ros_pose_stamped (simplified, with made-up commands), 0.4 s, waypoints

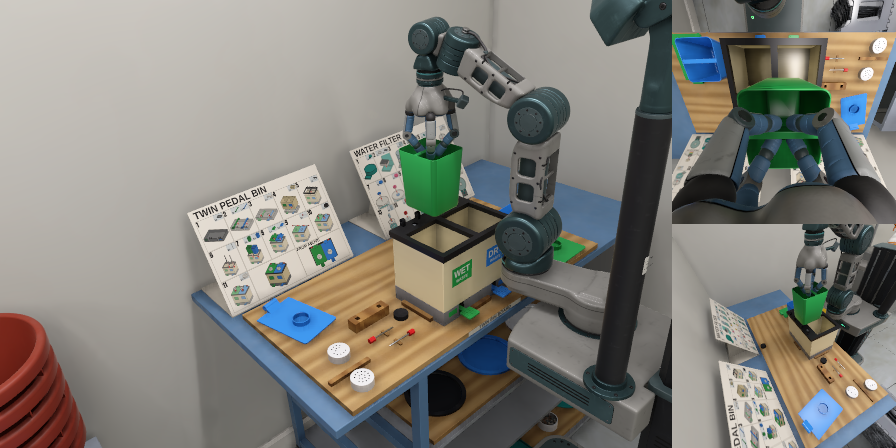R 469 81 411, 1 0 -100, 70 71 1, 16, tips 0 -17 156, 17 0 157, 0 18 157, -18 0 156. Base. Camera -431 1003 926, 72 -50 -48, -61 -79 -10
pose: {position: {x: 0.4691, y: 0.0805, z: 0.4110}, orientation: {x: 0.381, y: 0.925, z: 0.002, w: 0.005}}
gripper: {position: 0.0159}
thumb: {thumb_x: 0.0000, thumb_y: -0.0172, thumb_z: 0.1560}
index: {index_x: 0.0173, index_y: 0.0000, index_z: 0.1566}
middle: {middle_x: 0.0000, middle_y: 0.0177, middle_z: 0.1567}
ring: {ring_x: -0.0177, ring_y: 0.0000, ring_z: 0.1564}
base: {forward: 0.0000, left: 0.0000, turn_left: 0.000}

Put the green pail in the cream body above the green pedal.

pose: {position: {x: 0.4138, y: 0.1170, z: 0.3868}, orientation: {x: 0.380, y: 0.925, z: 0.001, w: 0.001}}
gripper: {position: 0.0012}
thumb: {thumb_x: 0.0000, thumb_y: -0.0005, thumb_z: 0.1471}
index: {index_x: -0.0095, index_y: 0.0000, index_z: 0.1397}
middle: {middle_x: 0.0000, middle_y: -0.0101, middle_z: 0.1390}
ring: {ring_x: 0.0089, ring_y: 0.0000, ring_z: 0.1396}
